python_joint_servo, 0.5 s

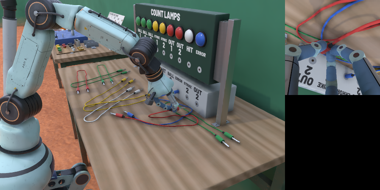R joints 37 9 96 31 47 -148, 509 -264 51, 42 -1 -91, -8 100 -5, 4, tips 0 -20 145, 1 2 145, -8 1 148. Torso joints 18. Base. Camera 113 -923 473, 35 83 -43, 91 -41 -3
arm.servo_j([0.643, 0.152, 1.675, 0.539, 0.813, -2.582])
arm.gripper.move(0.004)
arm.move_thumb(0.000, -0.020, 0.145)
arm.move_index(0.001, 0.002, 0.145)
arm.move_middle(-0.008, 0.001, 0.148)
torso.move(0.018)
base.move(0.000, 0.000, 0.000)

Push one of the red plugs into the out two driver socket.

arm.servo_j([0.639, 0.163, 1.676, 0.543, 0.804, -2.592])
arm.gripper.move(0.034)
arm.move_thumb(0.000, 0.006, 0.131)
arm.move_index(-0.029, -0.018, 0.114)
arm.move_middle(0.030, -0.017, 0.113)
